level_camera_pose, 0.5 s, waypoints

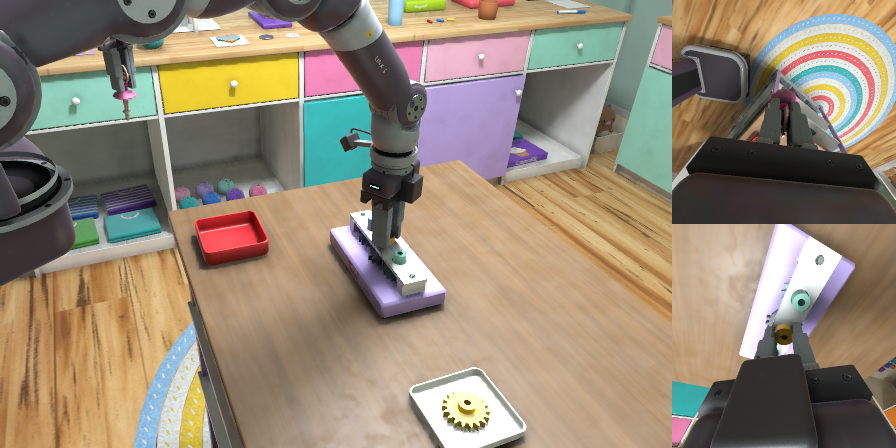R 94 517 775, 0 100 0, -57 0 -82, 25. L -390 381 1065, 1 100 0, 61 0 79, 14. Base. Camera 594, 1 54 84, 100 -3 0
R524629444500600500443500418025 L403595516501600500561500579014 B500500500

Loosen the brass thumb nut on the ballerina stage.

R524630444499600500549500413000 L402595516501600500561499579009
